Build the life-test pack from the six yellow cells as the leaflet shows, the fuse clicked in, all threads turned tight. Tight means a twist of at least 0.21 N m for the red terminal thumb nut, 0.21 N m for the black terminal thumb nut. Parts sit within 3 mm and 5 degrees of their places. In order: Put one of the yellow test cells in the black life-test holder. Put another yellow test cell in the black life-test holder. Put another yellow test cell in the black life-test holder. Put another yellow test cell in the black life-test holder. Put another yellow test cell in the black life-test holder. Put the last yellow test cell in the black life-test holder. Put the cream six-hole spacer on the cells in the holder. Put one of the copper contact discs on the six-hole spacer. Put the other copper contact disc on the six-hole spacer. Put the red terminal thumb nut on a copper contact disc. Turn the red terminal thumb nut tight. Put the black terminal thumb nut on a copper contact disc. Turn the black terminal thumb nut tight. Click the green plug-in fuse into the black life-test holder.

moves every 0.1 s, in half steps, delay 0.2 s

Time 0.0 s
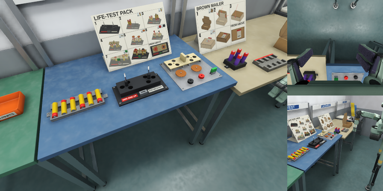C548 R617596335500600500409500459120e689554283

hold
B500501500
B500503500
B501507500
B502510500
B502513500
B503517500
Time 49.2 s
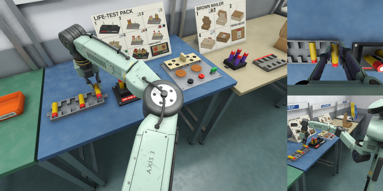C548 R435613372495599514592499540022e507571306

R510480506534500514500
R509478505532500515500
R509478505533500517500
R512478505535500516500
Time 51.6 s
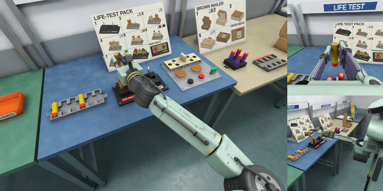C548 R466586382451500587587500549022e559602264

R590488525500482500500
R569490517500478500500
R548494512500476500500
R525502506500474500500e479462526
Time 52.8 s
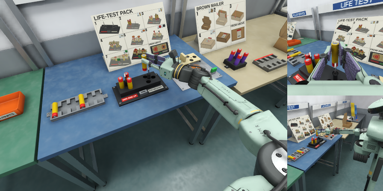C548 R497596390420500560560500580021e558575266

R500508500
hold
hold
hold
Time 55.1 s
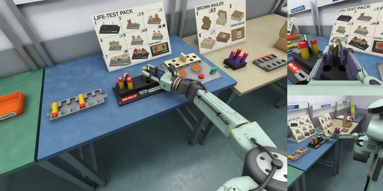C548 R497611390420499560560500580029e558585267

Re503514496
R499500498
Re505554488
Re505564488
Re505574487
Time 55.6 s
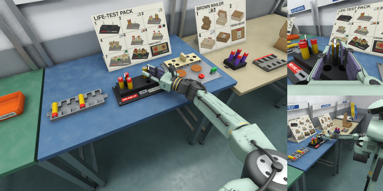C548 R497611390420499560560500580029e559587267

Re504580485
Re501646475
R505502502e491626482
R503500501500500500500e485576496
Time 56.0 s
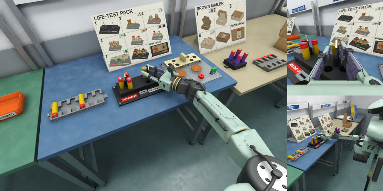C548 R496611389419499559559500581029e559593266

Re484560499
Re480558501
Re477558503
Re473558504
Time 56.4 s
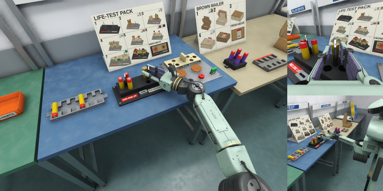C548 R497611390420499560560500580029e557613263

Re470558506
Re464556509
Re459556511
Re457552512
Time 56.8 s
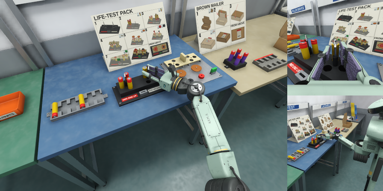C548 R497611390420499560560500580029e551626264

R498500501e453550514
R498496501e457540517
R498480501e478514513
R500458500499500498500
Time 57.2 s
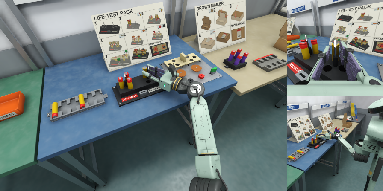C548 R497611390420499560560500580029e542637267

R499438498497496495500
R500424500495494489500
R500414500491492482500
R498412496488490477500
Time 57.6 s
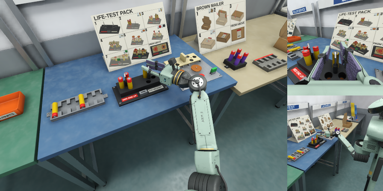C548 R497601390419502558558500581029e541635270

R488416495485488474500
R476428492484488472500
R455448486487488473500
R436468478488490475500
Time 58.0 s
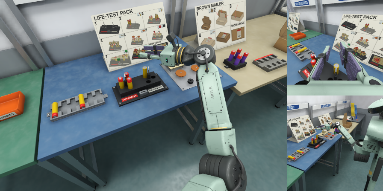C548 R495583389416522550551498586029e547614277

R415484473488490479500
R404496469488490481500
R399502467488490481500
R401504466490492480500
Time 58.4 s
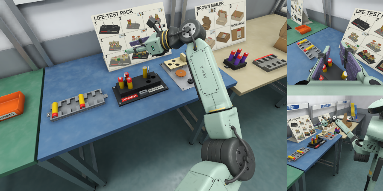C548 R480576384418541540544498590029e546598282

R407508470488496479500
R420516473486502480500
R430524476483508479500
R442530482480516478500
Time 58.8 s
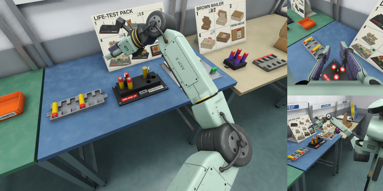C548 R459578377424557533540500592029e543589287

R452534484479520479500
R457538485479520479500
R458540487480522478500
R457540485480522478500
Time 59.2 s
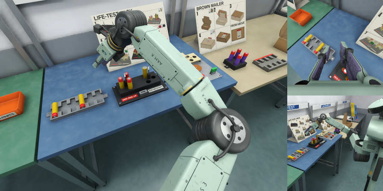C548 R447585373438572531551507586029e538579290

R459540485480522477500
R459540485478522478500
R457538485480522478500
R457540485480522477500
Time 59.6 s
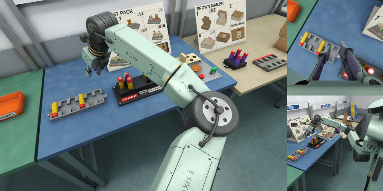C548 R438594370456585528566509575029e530570295

R460538486480522477500
R457538485478522478500
R456540484478524478500
R458540483480522478500
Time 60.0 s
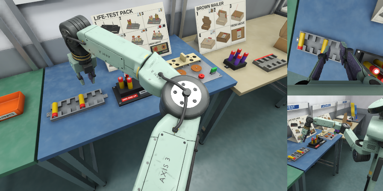C548 R429602367475595519579508561029e516563300

R459536485481520480500
R463532487484520481500
R468528489485516483500
R478520491489512487500
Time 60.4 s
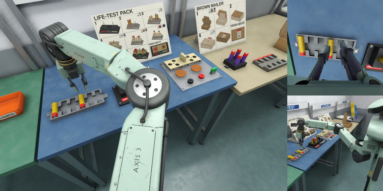C548 R419611364492600506589504546029e498561306

R488510495
hold
R501500502500500500500
hold
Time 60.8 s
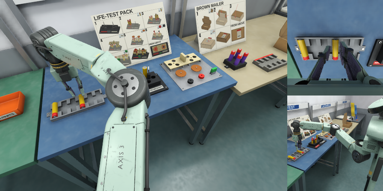C548 R415614362500600500592500540029e487563308

R500500500
hold
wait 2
R500512500
R499522503
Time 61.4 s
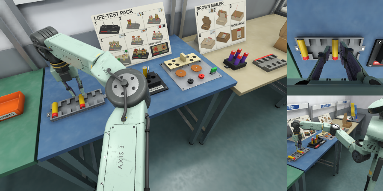C548 R415614363500600500592500540029e487563308

R500530504
R499532503
R500526500
R500518500
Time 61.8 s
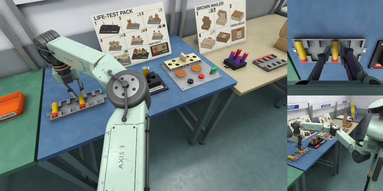C548 R415618363500600500592500540029e487565308

R500510500
hold
hold
R498506501500500500490
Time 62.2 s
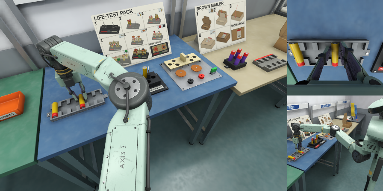C548 R415622363500600500592500540029e487566309

hold
hold
hold
hold
R500504500500500500496
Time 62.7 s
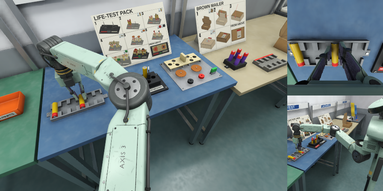C548 R415622363500600500592500540022e487566309

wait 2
R503490501
R507474501501498502500
R521456501505498506500
R537446502512496510500
R560440504519494515500
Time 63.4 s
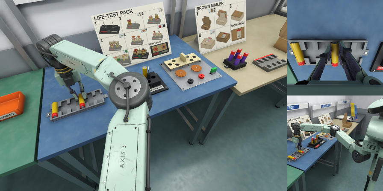C548 R416620363499600501592500540022e488565308

R576440505521490521500
R588440506525488523500
R590440507526488525500
R589442505525490523500
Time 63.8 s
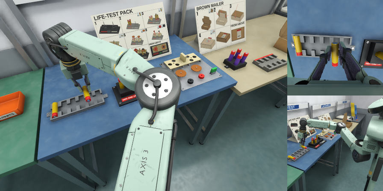C548 R427608364489598513589504545022e507560303

R589442505526490525500
R590444507528488524500
R594444509528488524500
R592454515526488525500
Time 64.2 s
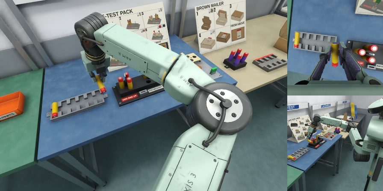C548 R447595365469590531584510553022e533561290

R592464524528488524500
R595476534528488524500
R595484543528490524500
R594492550528490524500
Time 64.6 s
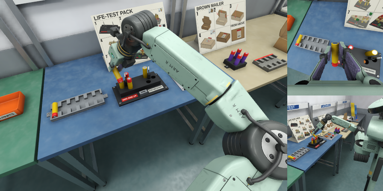C548 R467584368451574545577512563022e551573276

R598498554528490524500
R595500553528490524500
R593502552528488526500
R574512542530488525500
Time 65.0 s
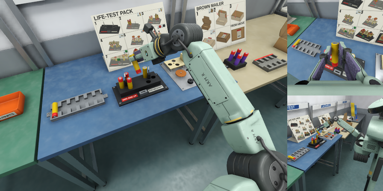C548 R488582378435554553569512572022e556591271

R559524533529490523500
R537540522528492524500
R519552511528490524500
R504558504524490522500
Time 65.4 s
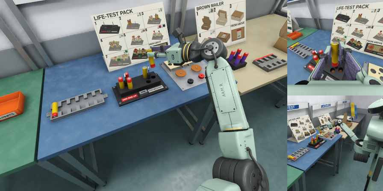C548 R505585387422528556560507580022e553608272

R500558500520492517500
R497552499515494513500
R499542498511496508500
R500522500
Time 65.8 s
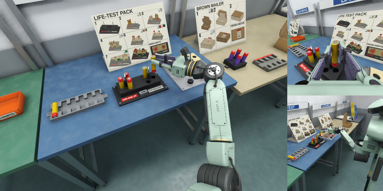C548 R508595389416508554554503584022e546625272

hold
hold
hold
hold
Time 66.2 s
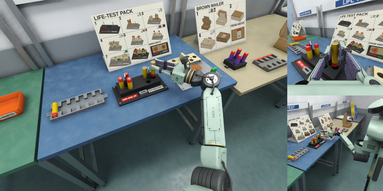C548 R508602389415500552552500585022e543630272

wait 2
R500504500
R501510502
R501518502501500502500
R500524500
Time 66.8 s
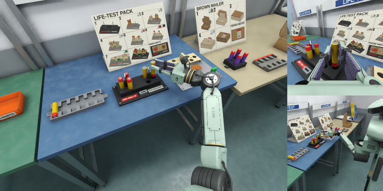C548 R508603389415500552552500585022e543630272

R500528500
R500528500
R500524500
R500518500
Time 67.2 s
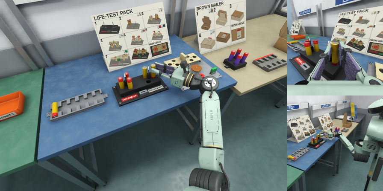C548 R508608389415499552552500585022e542632272

R500510500
hold
hold
hold
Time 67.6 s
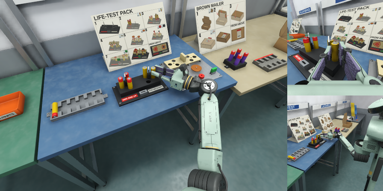C548 R508612389415499552552500585022e541634271

R502500499500500500510
R500500500500500500507
hold
R500500500
hold
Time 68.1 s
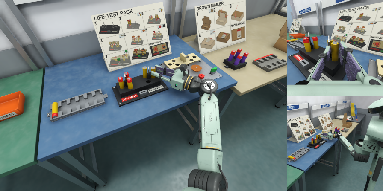C548 R508612389415499552552500585028e541634271

hold
R509490496
R519478488496500497500
R522460487493502495500
R518444487488506490500
R502436486484508486500
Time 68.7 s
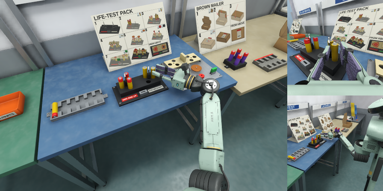C548 R509610388415500552552500585029e542632271

R480436483480508481500
R455452476477508480500
R435470467476510478500
R418488460476510478500
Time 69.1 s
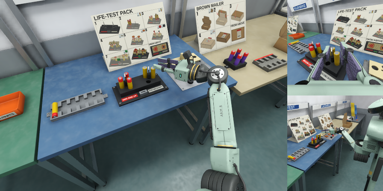C548 R510597385418515556557504582029e550623268

R406498455474510479500
R404504454474510479500
R401502453474510479500
R403502452474510479500
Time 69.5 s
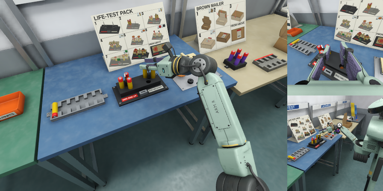C548 R496593378426535557563509577029e556613264

R401502453473510477500
R403504457474508479500
R401504457474508479500
R402510464474510479500
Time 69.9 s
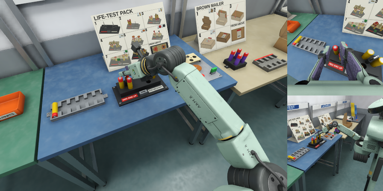C548 R472593367439559553572512569029e558595268

R400516469476510478500
R397524477475510477500
R398526483473510477500
R397528486474510479500
